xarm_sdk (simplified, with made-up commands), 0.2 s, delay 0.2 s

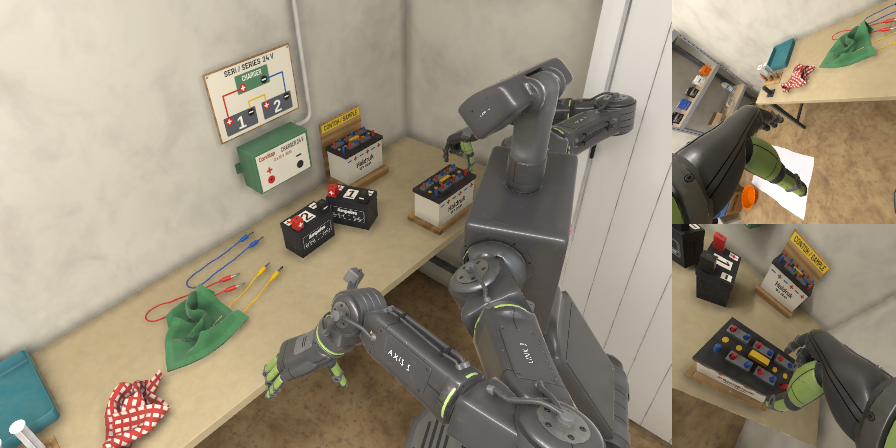R 247 -544 191, 0 0 -100, 91 -42 0, 51, tips 15 2 125, 15 92 125, 6 44 73, -10 40 65, -22 39 57. L 297 399 305, -1 1 -100, -96 -29 1, 96, tips 15 12 123, 21 -106 124, 4 -106 125, -13 -107 122, -28 -104 102. Base. Camera -21 816 1040, 37 -70 -61, -91 -40 -10
right.set_servo_cartesian([246.5, -543.6, 191.2, -179.9, 0.1, 65.4])
right.set_gripper_position(453)
right.move_thumb(15.2, 1.9, 124.5)
right.move_index(15.1, 92.3, 125.2)
right.move_middle(6.4, 43.9, 73.3)
right.move_ring(-9.9, 40.1, 65.4)
right.move_little(-21.7, 39.1, 57.3)
left.set_servo_cartesian([296.6, 399.3, 305.4, 179.7, 0.5, -73.3])
left.set_gripper_position(850)
left.move_thumb(15.0, 12.0, 123.1)
left.move_index(21.1, -105.7, 124.2)
left.move_middle(4.0, -106.2, 125.3)
left.move_ring(-12.5, -106.9, 121.5)
left.move_little(-28.1, -104.4, 102.2)
base.move(0.0, 0.0, 0.0)

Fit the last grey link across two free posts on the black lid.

right.set_servo_cartesian([216.0, -556.1, 246.6, -179.9, 0.1, 65.4])
right.set_gripper_position(451)
right.move_thumb(15.3, 1.9, 124.3)
right.move_index(15.0, 91.7, 125.2)
right.move_middle(6.5, 44.0, 73.5)
right.move_ring(-9.9, 40.1, 65.7)
right.move_little(-21.2, 39.3, 58.8)
left.set_servo_cartesian([296.5, 399.2, 305.3, 179.6, 0.5, -73.4])
